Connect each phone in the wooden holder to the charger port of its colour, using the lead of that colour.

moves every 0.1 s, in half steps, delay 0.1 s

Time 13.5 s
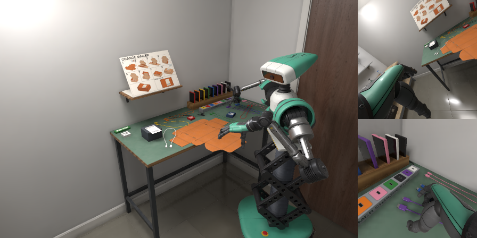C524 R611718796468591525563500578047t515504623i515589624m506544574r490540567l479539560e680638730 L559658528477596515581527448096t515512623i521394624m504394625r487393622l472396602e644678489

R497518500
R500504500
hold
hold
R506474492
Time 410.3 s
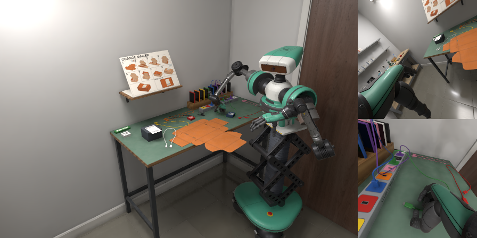C524 R577723773484591537592500539013t517527607i517567608m507543574r490540566l478539560e616628775 L603657549473596506594527480096t515512623i521394624m504394625r487393622l472396602e684686545

R491518526500498500500
R496524509
R500524500
R500516500
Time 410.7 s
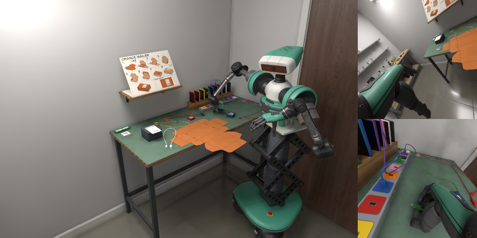C524 R575727777484592537592500540013t517527607i517567608m507543574r490540566l478539560e616631776 L603657549473596506594527480096t515512623i521394624m504394625r487393622l472396602e684686545

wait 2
R500502500
hold
Rt500502500i500498500
R500504500t500503499i500497499m500500499
Rt501505498i501495498m500500497r500500497l501501498
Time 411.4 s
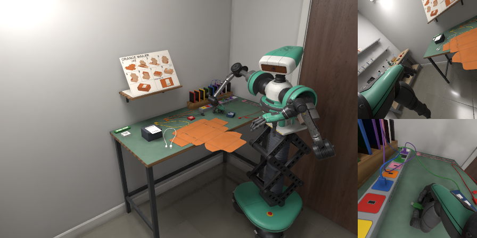C524 R575728776484591537592500540012t517527606i517566608m507543574r490540566l478539560e616632776 L603657549473596506594527480096t515512623i521394624m504394625r487393622l472396602e684686545

Rt501508497i501493497
Rt501506498m500500497r500500497l501501497
Rt500505499m500500497r500500497l501500497
R500500500t500502500i500498500m500500497
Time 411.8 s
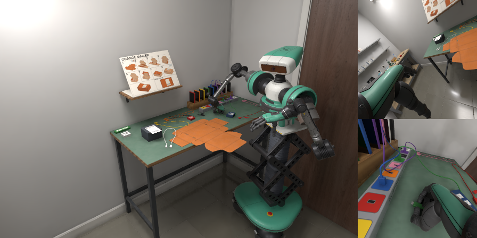C524 R575728776484592537592500540002t518534604i518560605m507543570r490540562l479540556e616632776 L603657549473596506594527480096t515512623i521394624m504394625r487393622l472396602e684686545

Rt500500501i500500501m500500497r500500497l500500498
Rm500500497r500500497l500500498
Rt500501501i500498501m500500497r500501498
Rt500502500i500498500r500501498l500501498
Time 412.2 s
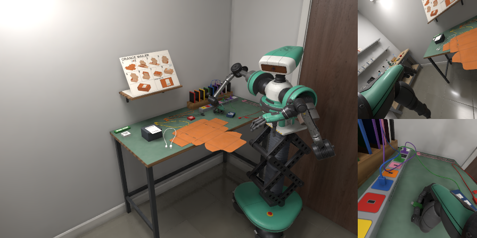C524 R575728776484591537592500540002t518534605i518560606m507543566r490540559l479540554e616632776 L603657549473596506594527480096t515512623i521394624m504394625r487393622l472396602e684686545

Rt500503500i500497500m500501498r500501498
Rt500503499i501497499m500501498l500501498
Rt500504498i501496498m500501498r500501498
Rm500501498l500501499
Rt500506498i501494498l500501499
Rr499502499
hold
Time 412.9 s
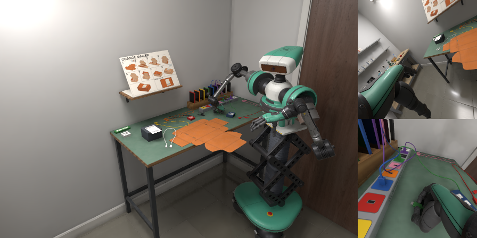C524 R575728776484591537592500540002t518535605i519559607m507545563r490543556l478542551e616632776 L603657549473596506594527480096t515512623i521394624m504394625r487393622l472396602e684686545

R500500500
hold
hold
hold
R500500500
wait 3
Rt500505498
Rt500502499i500498499
Rt500499500i500501500
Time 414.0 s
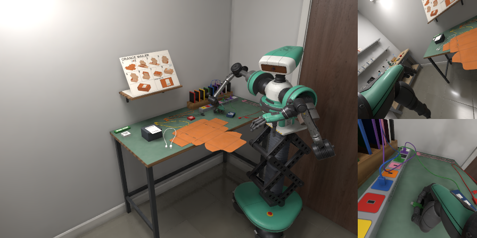C524 R575728776484591537592500540002t518535605i519559607m507545563r490543556l478542551e616632776 L603657549473596506594527480096t515512623i521394624m504394625r487393622l472396602e684686545

hold
Rt500498500i500502500
Rt500497500i500503500
Rt500495501i500504500
Rt500494501i499507501m500499505r500498504l501498504
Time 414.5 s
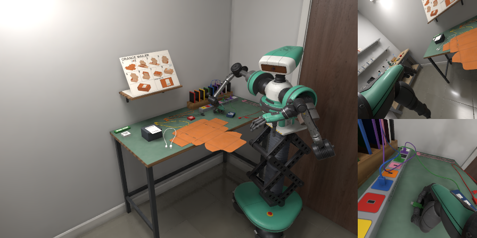C524 R575728776484591537592500540006t518532605i519562607m507545563r490543556l478542551e616632776 L603657549473596506594527480096t515512623i521394624m504394625r487393622l472396602e684686545

Rt499495501m500498507r500499503l500499503
Rt499496501i499503501m500499508r500498507l501498506
Rt499497501m500500506r500499504
Ri499501501m500500505r500500504l500500503
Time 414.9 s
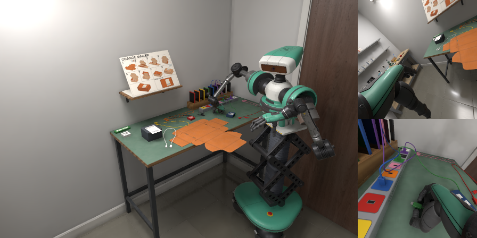C524 R575728776484591537592500540013t518527606i518567607m507543570r490541561l478540556e616632776 L603657549473596506594527480096t515512623i521394624m504394625r487393622l472396602e684686545

Rt499498501r500500502l500500502
Ri499501500r500500502
Rr500500502
R500496500i499501500r500500502l501500501
R501486498t499499501r500499501
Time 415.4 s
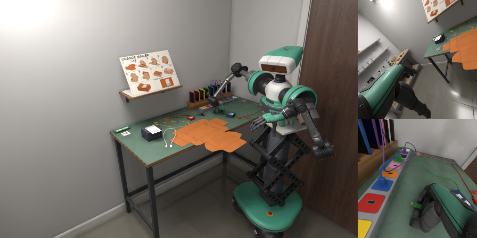C524 R575728776484591537592500540014t517526606i517567608m507543574r490541565l478539559e616632776 L603657549473596506594527480096t515512623i521394624m504394625r487393622l472396602e684686545

R506480489r500499501
R510480477t500501500i500499500
R515486466
R518492459
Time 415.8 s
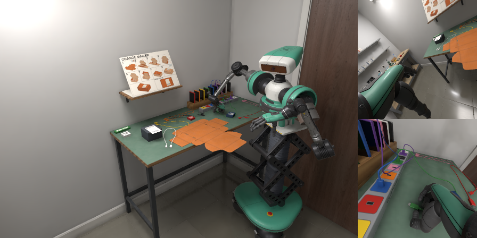C524 R577724773484591537592500540015t517526607i517567608m507543574r490540566l479539559e616629775 L603657549473596506594527480096t515512623i521394624m504394625r487393622l472396602e684686545

R516496465
R511498476
R505500486
hold
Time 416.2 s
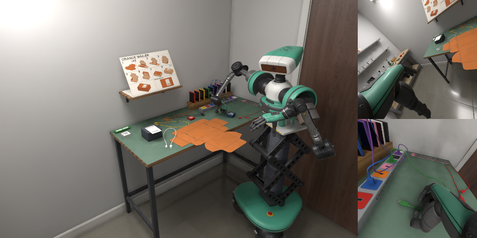C524 R580723766484591537592500540014t517526607i517567608m507543574r490540566l479539559e616630776 L603657549473596506594527480096t515512623i521394624m504394625r487393622l472396602e684686545

hold
R504478495
R508454489
R513434482
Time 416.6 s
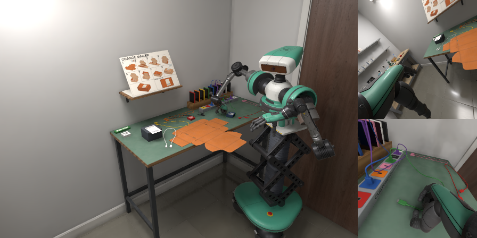C524 R580721765484592537592500540014t517526607i517567608m507543574r490540566l479539559e617626775 L603657549473596506594527480096t515512623i521394624m504394625r487393622l472396602e684686545

R516424482
R516420482
R515426484
R510446487
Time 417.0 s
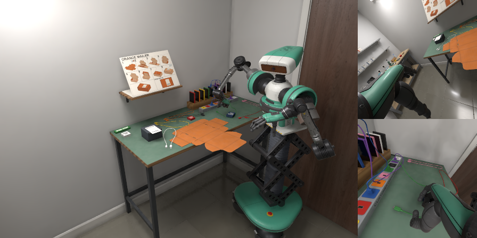C524 R583705762484591537592500540014t517526607i517567608m507543574r490540566l479539559e622614773 L603657549473596506594527480096t515512623i521394624m504394625r487393622l472396602e684686545

R506466492
R502486497
hold
R500500500
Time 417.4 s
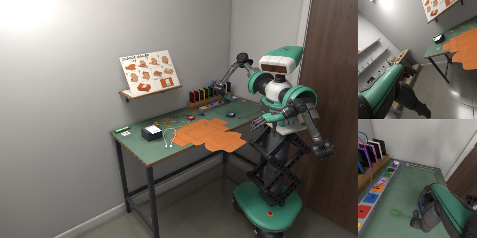C524 R585699760484591537592500540014t517526607i517567608m507543574r490540566l479539559e624611773 L603657549473596506594527480096t515512623i521394624m504394625r487393622l472396602e684686545

hold
hold
B502506495
B505517487
B509530478
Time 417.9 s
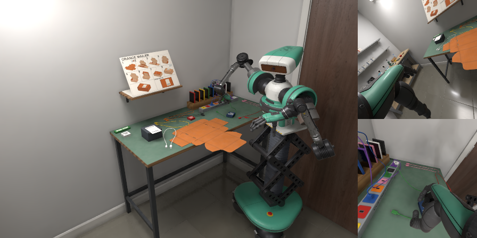C524 R586699760484592537592500539014t517526607i517567608m507543574r490540566l479539559e626612770 L602657549473596506594527479096t515512623i521394624m504394625r487393622l472396602e683686542

R500494490 B513540471
B517549464
B519556458
B521561454
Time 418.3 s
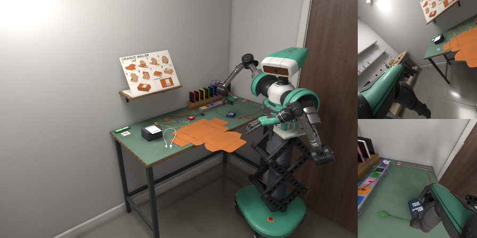C524 R595699748488592538595500530014t517526607i517567608m507543574r490540566l479539559e637611753 L592657536474596508592527471096t515512623i521394624m504394625r487393622l472396602e670686520

B522562452
B522561453
B520559455
B518554459
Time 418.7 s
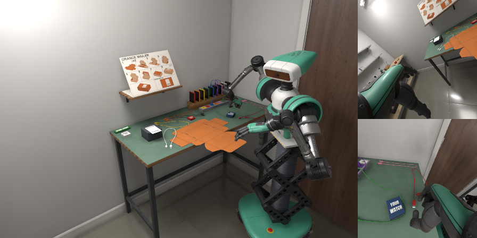C524 R606698729493591540599500517014t517526607i517567608m507543574r490540566l479539559e648611729 L574657519475596512587527459096t515512623i521394624m504394625r487393622l472396602e649686493

B515546465
B512536473
B508525481
B504513490
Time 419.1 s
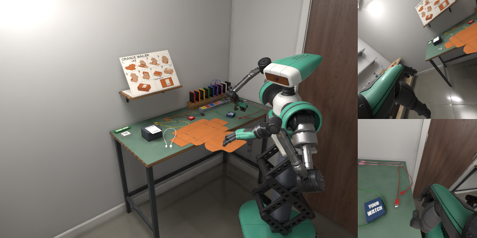C524 R612698714497591541600500507014t517526607i517567608m507543574r490540566l479539559e654611713 L560657509477596515582527451096t515512623i521394624m504394625r487393622l472396602e635686478

B503506493
B509510487
B518519475
B528529462
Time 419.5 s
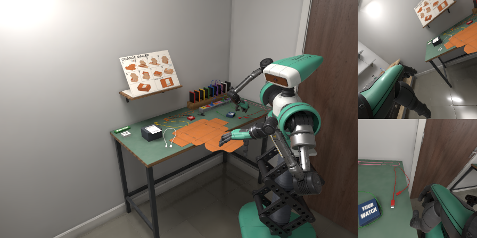C524 R615699714498592540600500504014t517526607i517567608m507543574r490540566l479539559e655611709 L556656511477596515580528447096t515512623i521394624m504394625r487393622l472396602e626686475

B535536453
B540541446
B542542443
B541541443
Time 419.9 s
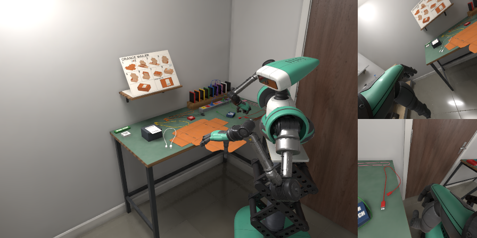C524 R615698702504591540599500490014t517526607i517567608m507543574r490540566l479539559e656611692 L527657509480596519572528437096t515512623i521394624m504394625r487393622l472396602e592686465

B538537447
B533533454
B526526464
B517518477
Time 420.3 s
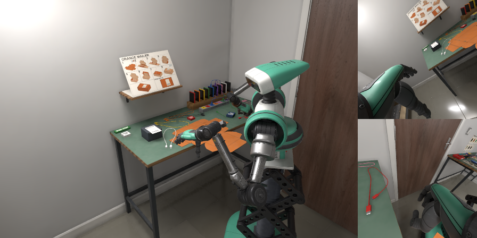C524 R615698693510591539597500475014t517526607i517567608m507543574r490540566l479539559e654611678 L500657515483596521562527427096t515512623i521394624m504394625r487393622l472396602e560686462

B507508489
hold
hold
hold
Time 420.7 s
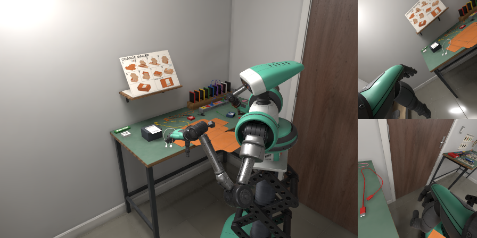C524 R616699691511591539596500472014t517526607i517567608m507543574r490540566l479539559e654611676 L495657517483596522560527425096t515512623i521394624m504394625r487393622l472396602e556686462

hold
hold
hold
hold
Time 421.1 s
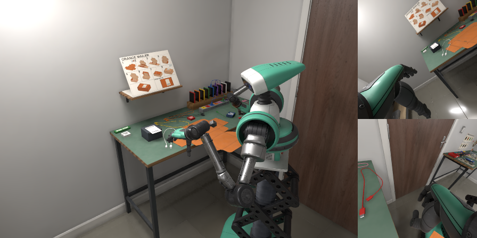C524 R616699691511591539596500472014t517526607i517567608m507543574r490540566l479539559e654611676 L495657517483596522560527425096t515512623i521394624m504394625r487393622l472396602e556686462

hold
hold
hold
hold
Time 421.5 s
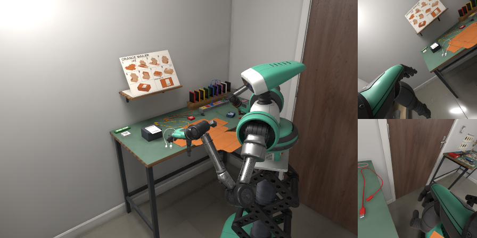C524 R616699692511592539596500472014t517526607i517567608m507543574r490540566l479539559e654611676 L496657517483596522560527425096t515512623i521394624m504394625r487393622l472396602e556686462

R498498503502502501500
R493498510508504503500
R486498515512506507500
R478496519519508512500
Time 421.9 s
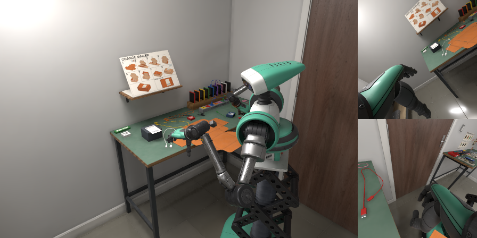C524 R615698693511590542595502470014t517526607i517567608m507543574r490540566l479539559e654612676 L496657517483596522560527425096t515512623i521394624m504394625r487393622l472396602e556686462

R474492525524512515500
R467490530528516519500e501522508
R461488536533520522500e499528512
R457484540538524526500e496526512
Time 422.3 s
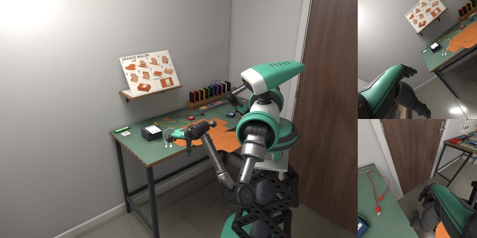C524 R609696699505582557591519463014t517526607i517567608m507543574r490540566l479539559e654616678 L496657517483596522560527425096t515512623i521394624m504394625r487393622l472396602e556686462

R455480544542528531500e496530512
R451476546542534537500
R450472547544538541500
R450468547545542546500
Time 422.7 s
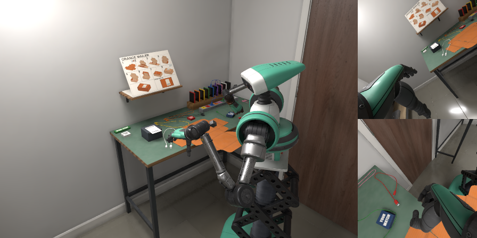C524 R599691709504563578573551455014t517526607i517567608m507543574r490540566l479539559e653623681 L496657517483596522560527425096t515512623i521394624m504394625r487393622l472396602e556686462

R448464549548546553500
R450460547547552558500
R454460545546556562500
R456458545545562566500
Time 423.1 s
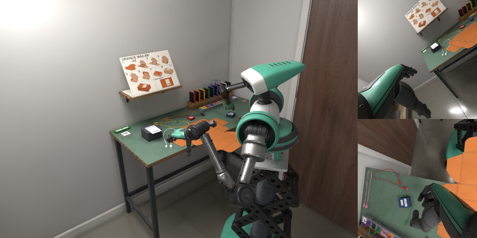C524 R589683720516537591529587459014t517526607i517567608m507543574r490540566l479539559e651632683 L496657517483596522560527425096t515512623i521394624m504394625r487393622l472396602e556686462

R459458544543566570500
R465460544539568574500
R469462542538570579500
R472466541536574582500
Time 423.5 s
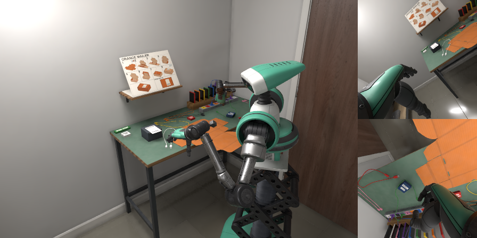C524 R582674730545526585467594489014t517526607i517567608m507543574r490540566l479539559e647642685 L496657517483596522560527425096t515512623i521394624m504394625r487393622l472396602e556686462

R477470540530576583500e475550504
R482474541527578583500e474554501
R484480541526580585500e471552498
R488482543525580584500e472546497
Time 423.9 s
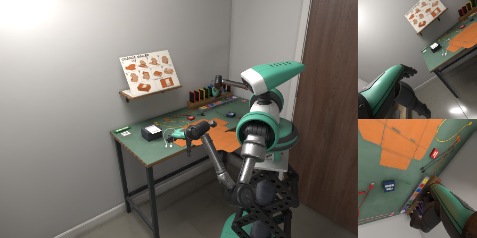C524 R578669737567545559427557539014t517526607i517567608m507543574r490540566l479539559e641653686 L496657517483596522560527425096t515512623i521394624m504394625r487393622l472396602e556686462

R490490543521580581500e471546496
R495496544520580580500e470546493
R498500543519578577500e469544492
R502504541517578573500
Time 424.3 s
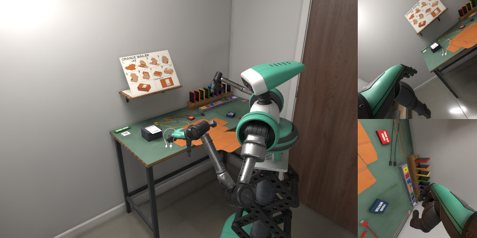C524 R576668745556577530446506584014t517526607i517567608m507543574r490540566l479539559e634663684 L496657517483596522560527425096t515512623i521394624m504394625r487393622l472396602e556686462

R506510539515576569500
R508514539515574566500
R510520537514572561500
R512522534514570555500
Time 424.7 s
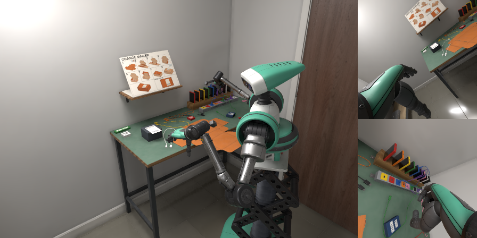C524 R576672753524596517502482598014t517526607i517567608m507543574r490540566l479539559e627670682 L496657517483596522560527425096t515512623i521394624m504394625r487393622l472396602e556686462

R514524528513566550500
R515528524512562544500e468530483
R516528522513558540500e468528483
R516530519511554536500
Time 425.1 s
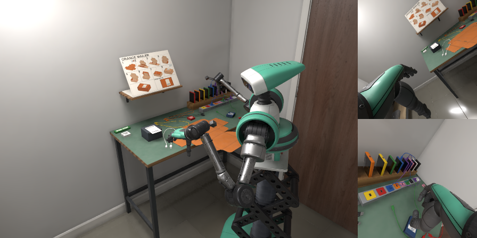C524 R578677759497598520553484584014t517526607i517567608m507543574r490540566l479539559e621677679 L496657517483596522560527425096t515512623i521394624m504394625r487393622l472396602e556686462

R515530514510550530500
R514528511509544524500
R511524508507538520500
R511522506505532516500
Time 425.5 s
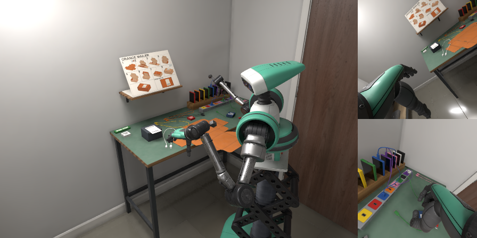C524 R580683763485594530580493559014t517526607i517567608m507543574r490540566l479539559e617680676 L496657517483596522560527425096t515512623i521394624m504394625r487393622l472396602e556686462

R510518503505526514500
R509514502504520511500
R504512501502516507500
R502508501502510504500
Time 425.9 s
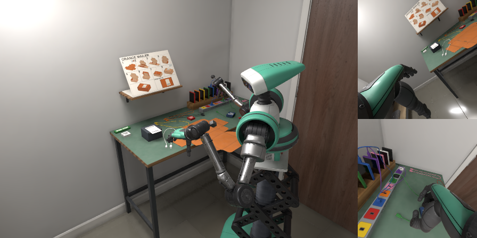C524 R582687763482591536590500544014t517526607i517567608m507543574r490540566l479539559e615681675 L496657517483596522560527425096t515512623i521394624m504394625r487393622l472396602e556686462

hold
hold
hold
R502522507498500499500
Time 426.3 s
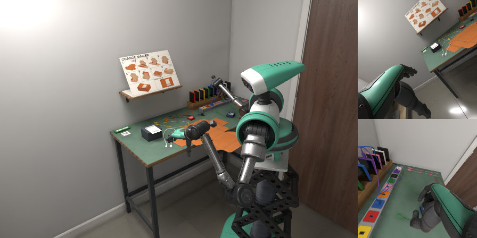C524 R582687764482591538591501541014t517526607i517567608m507543574r490540566l479539559e614682675 L496657517483596522560527425096t515512623i521394624m504394625r487393622l472396602e556686462

R505548514
R502576514500500497500
R498590509
R495594504
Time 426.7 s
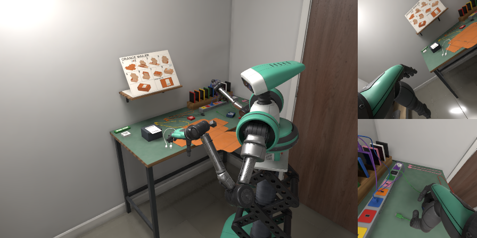C524 R583702766484592537591500541014t517526607i517567608m507543574r490540566l479539559e615685672 L496657517483596522560527425096t515512623i521394624m504394625r487393622l472396602e556686462

R493586500
R490578497
R490568497
R491552498
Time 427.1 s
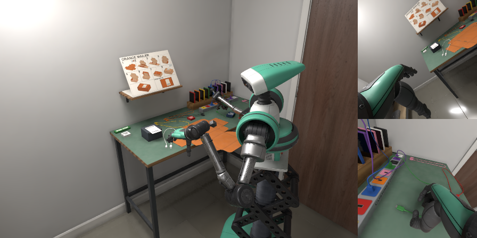C524 R581719766484591537591500541014t517526607i517567608m507543574r490540566l479539559e614689669 L496657517483596522560527425096t515512623i521394624m504394625r487393622l472396602e556686462

R496532499
R498514499
hold
hold
